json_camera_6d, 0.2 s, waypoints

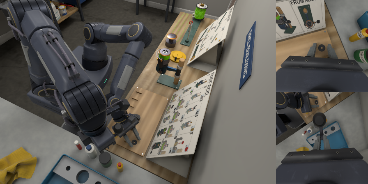R -111 157 530, -2 61 79, 63 62 -47, 9. L -17 231 814, 41 85 33, -74 53 -42, 38. Base. Camera 802, 2 -61 -79
{"right": {"position": [-0.111, 0.157, 0.530], "rotation": [0.779, -0.489, 0.392, 0.627, 0.624, -0.467], "gripper": 0.009}, "left": {"position": [-0.017, 0.231, 0.814], "rotation": [0.533, 0.068, -0.843, -0.738, 0.525, -0.424], "gripper": 0.038}, "base": [0.000, 0.000, 0.000]}

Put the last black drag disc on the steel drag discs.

{"right": {"position": [-0.111, 0.157, 0.530], "rotation": [0.779, -0.490, 0.392, 0.627, 0.624, -0.467], "gripper": 0.000}, "left": {"position": [-0.017, 0.233, 0.815], "rotation": [0.532, 0.068, -0.844, -0.738, 0.525, -0.424], "gripper": 0.038}, "base": [0.000, 0.000, 0.000]}
